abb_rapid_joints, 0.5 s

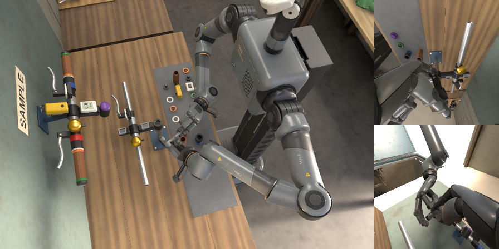R joints 14 36 -69 117 -90 -36 91, 400 112 1139, 82 42 -39, 14 51 85, 0, tips 17 43 122, 24 53 126, 6 42 120, -14 43 56. L joints 8 94 -22 140 110 -30 163, 469 141 1157, 53 -85 -4, 24 10 97, 93, tips 17 8 123, 29 -101 125, 6 -102 124, -13 -40 67. Torso joints 819. Base. Camera 521 539 2210, -13 -39 -91, -97 25 3
T_ROB_R: MoveAbsJ [14.2,36.0,-68.9,116.6,-89.6,-36.2,90.6], vmax, fine, tool0;
T_ROB_R: g_MoveTo 0.0;
T_ROB_R: Set_thumb [16.9,43.4,122.2];
T_ROB_R: Set_index [24.0,53.3,125.7];
T_ROB_R: Set_middle [5.6,41.7,120.4];
T_ROB_R: Set_ring [-13.6,43.2,56.1];
T_ROB_L: MoveAbsJ [7.9,94.1,-21.6,139.8,109.8,-30.1,163.2], vmax, fine, tool0;
T_ROB_L: g_MoveTo 92.7;
T_ROB_L: Set_thumb [17.3,7.9,123.2];
T_ROB_L: Set_index [28.5,-100.8,124.8];
T_ROB_L: Set_middle [5.6,-101.7,124.5];
T_ROB_L: Set_ring [-13.1,-39.9,66.6];
Set_torso [818.8];
Set_base [0.0,0.0,0.0];

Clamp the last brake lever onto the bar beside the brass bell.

T_ROB_R: MoveAbsJ [14.2,36.1,-68.9,116.6,-89.7,-36.2,90.7], vmax, fine, tool0;
T_ROB_R: Set_thumb [11.9,73.6,105.0];
T_ROB_R: Set_index [22.0,24.7,111.4];
T_ROB_R: Set_middle [5.6,49.8,126.0];
T_ROB_R: Set_ring [-13.4,43.3,56.2];
T_ROB_L: MoveAbsJ [8.0,94.1,-21.8,139.9,109.5,-29.9,163.5], vmax, fine, tool0;
T_ROB_L: g_MoveTo 84.6;
T_ROB_L: Set_thumb [17.3,4.9,123.2];
T_ROB_L: Set_index [28.5,-95.7,124.8];
T_ROB_L: Set_middle [5.6,-96.7,124.5];
T_ROB_L: Set_ring [-13.1,-39.9,66.7];
